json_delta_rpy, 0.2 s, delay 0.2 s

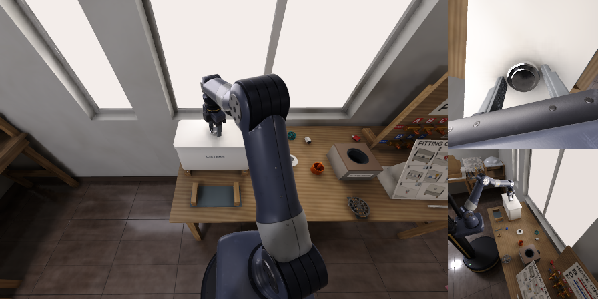R 588 199 245, 0 -1 -100, -83 -56 0, 58. Base. Camera 18 155 802, 63 0 -78, 0 -100 0

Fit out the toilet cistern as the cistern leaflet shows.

{"arm": {"rotation": {"roll": 0.0, "pitch": 0.0, "yaw": 1.3}, "grip": 0.39}}
